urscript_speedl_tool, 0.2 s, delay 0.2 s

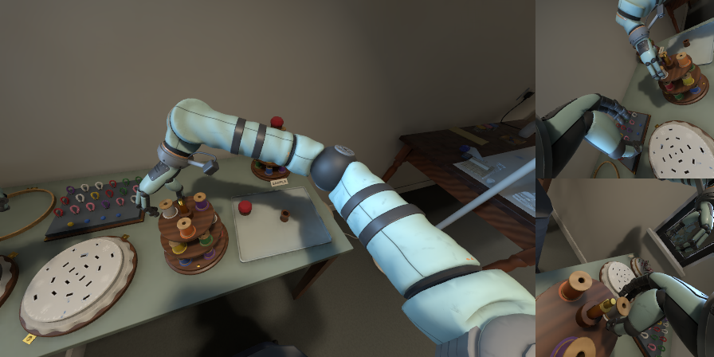R -200 352 244, 0 100 0, -83 0 -56, 40, tips 13 13 105, 21 65 106, 6 66 105. L -390 249 134, 1 100 0, -27 0 -96, 39, tips 12 -13 104, 20 -65 105, 5 -65 105. Base. Head -20 31. Camera 520, 6 71 70, 100 -9 0

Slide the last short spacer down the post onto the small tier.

speedl(in_tool([-0.005, -0.007, -0.047, -0.02, 0.04, 0.17]), a=5) # right
rq_move(129) # right
set_thumb([0.000, 0.000, 0.000]) # right
set_index([0.000, 0.000, 0.000]) # right
set_middle([0.000, 0.000, 0.000]) # right
speedl(in_tool([0.000, 0.000, 0.000, 0.00, 0.00, 0.00]), a=5) # left
rq_move(130) # left
set_thumb([0.000, 0.000, 0.000]) # left
set_index([0.000, 0.000, 0.000]) # left
set_middle([0.000, 0.000, 0.000]) # left
set_base([0.000, 0.000, 0.00])
set_head([0.00, 0.00])
